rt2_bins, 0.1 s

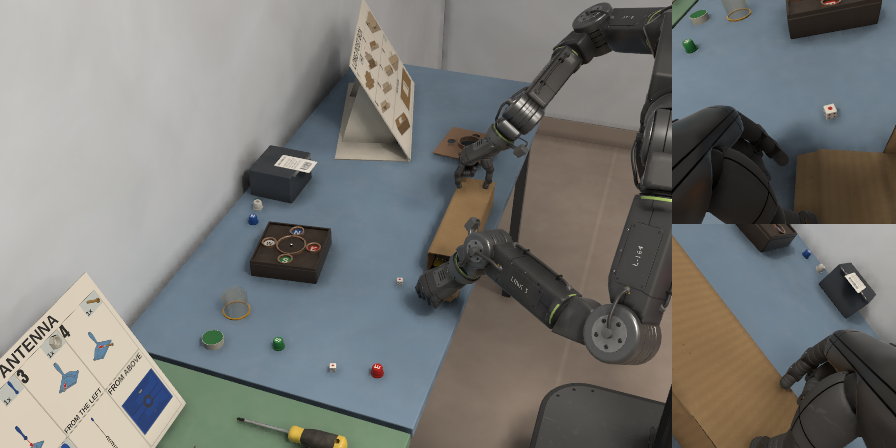R 454 -141 854, -1 0 -100, 96 28 -1, 29, tips 13 11 104, 13 68 105, 5 36 62, -8 34 56, -18 33 50. L 438 193 811, 6 -46 -89, -86 -47 19, 28, tips 13 -11 105, 13 -67 105, 5 -37 62, -8 -34 56, -17 -33 50. Base. Camera 135 1431 1920, 31 -74 -60, -93 -37 -3

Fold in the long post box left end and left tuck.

0 128 128 128 128 128 128 155 128 128 128 128 128 128 128 128 128 128 128 128 128 128 128 128 125 127 127 129 129 166 128 128 128 128 128 128 128 128 128 128 128 128 128 128 128 128 128 128
